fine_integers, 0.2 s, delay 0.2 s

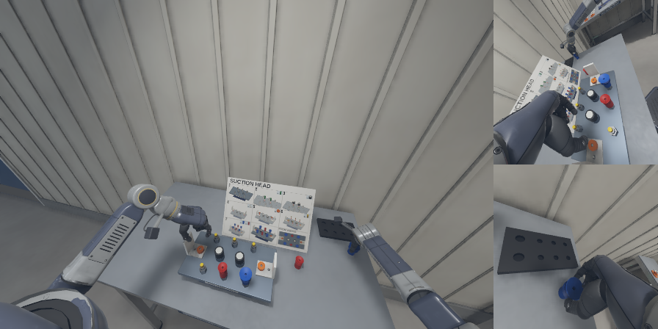R 659 -343 49, 0 0 -100, 81 -58 0, 24, tips 15 19 124, 15 74 125, 6 43 74, -10 40 66, -21 39 60. L 418 275 242, 0 0 -100, -50 86 0, 29, tips 15 -16 124, 15 -77 125, 6 -44 74, -10 -40 66, -21 -39 60. Base. Camera 121 23 765, 82 21 -54, 25 -97 0
65949,-34290,4887,-27923,-14317,-33,2408,1501,1950,12432,1536,7375,12541,650,4341,7430,-978,4027,6627,-2139,3926,5980,41827,27480,24191,8161,-30324,54,2921,1523,-1612,12400,1521,-7688,12526,640,-4377,7411,-963,-4018,6624,-2084,-3881,5985,0,0,0

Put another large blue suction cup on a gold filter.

65977,-34194,5519,-27920,-14359,19,2255,1502,2045,12428,1538,7305,12537,651,4341,7212,-977,4027,6412,-2139,3926,5880,41849,27477,24172,8161,-30319,55,2932,1532,-1615,12401,1544,-7768,12512,637,-4305,7368,-966,-4019,6630,-2058,-3883,5994,0,15,0
